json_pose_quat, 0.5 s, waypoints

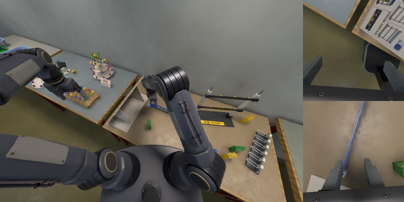R 515 -33 172, 5 -25 -97, -100 2 -5, 37. L 371 413 401, 0 0 -100, 0 -100 0, 110. Base. Head 0 54. Camera 45 2 830, 58 0 -81, 0 -100 0
{"right": {"position": [0.515, -0.033, 0.172], "rotation": [0.069, 0.691, -0.712, 0.106], "gripper": 0.037}, "left": {"position": [0.371, 0.413, 0.401], "rotation": [0.001, 1.000, 0.000, -0.001], "gripper": 0.110}, "base": [0.000, 0.000, 0.000], "head": [0.002, 0.950]}

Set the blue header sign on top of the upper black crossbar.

{"right": {"position": [0.520, -0.086, 0.106], "rotation": [0.184, 0.529, -0.820, 0.118]}, "left": {"position": [0.371, 0.412, 0.401]}, "head": [0.003, 0.950]}
